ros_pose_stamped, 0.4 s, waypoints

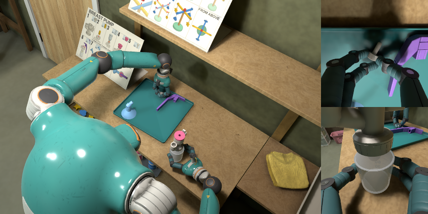R 362 -107 44, 28 91 -31, 96 -29 0, 55, tips 0 -36 145, 12 36 146, -12 37 146. L 595 166 21, 0 0 -100, 5 -100 0, 1, tips 0 10 144, 12 -18 147, -12 1 143. Base. Camera -212 -392 1176, 51 35 -79, 62 -78 6
right_pose: {position: {x: 0.3622, y: -0.1073, z: 0.0435}, orientation: {x: -0.652, y: -0.482, z: -0.472, w: 0.347}}
right_gripper: {position: 0.0551}
right_thumb: {thumb_x: 0.0000, thumb_y: -0.0358, thumb_z: 0.1451}
right_index: {index_x: 0.0115, index_y: 0.0359, index_z: 0.1464}
right_middle: {middle_x: -0.0115, middle_y: 0.0369, middle_z: 0.1465}
left_pose: {position: {x: 0.5950, y: 0.1656, z: 0.0206}, orientation: {x: -1.000, y: -0.023, z: 0.001, w: 0.001}}
left_gripper: {position: 0.0014}
left_thumb: {thumb_x: 0.0000, thumb_y: 0.0101, thumb_z: 0.1438}
left_index: {index_x: 0.0115, index_y: -0.0177, index_z: 0.1465}
left_middle: {middle_x: -0.0115, middle_y: 0.0009, middle_z: 0.1431}
base: {forward: 0.0000, left: 0.0000, turn_left: 0.000}

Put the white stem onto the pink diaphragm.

right_pose: {position: {x: 0.3623, y: -0.1077, z: 0.0440}, orientation: {x: -0.650, y: -0.484, z: -0.471, w: 0.348}}
right_gripper: {position: 0.0407}
right_thumb: {thumb_x: 0.0000, thumb_y: -0.0092, thumb_z: 0.1373}
right_index: {index_x: 0.0115, index_y: 0.0141, index_z: 0.1415}
right_middle: {middle_x: -0.0115, middle_y: 0.0131, middle_z: 0.1406}
left_pose: {position: {x: 0.5911, y: 0.1625, z: 0.0356}, orientation: {x: -1.000, y: -0.025, z: 0.000, w: 0.001}}
left_gripper: {position: 0.0000}
left_thumb: {thumb_x: 0.0000, thumb_y: 0.0000, thumb_z: 0.1397}
left_index: {index_x: 0.0115, index_y: -0.0035, index_z: 0.1414}
left_middle: {middle_x: -0.0115, middle_y: 0.0037, middle_z: 0.1418}
base: {forward: -0.0009, left: 0.0000, turn_left: 0.000}
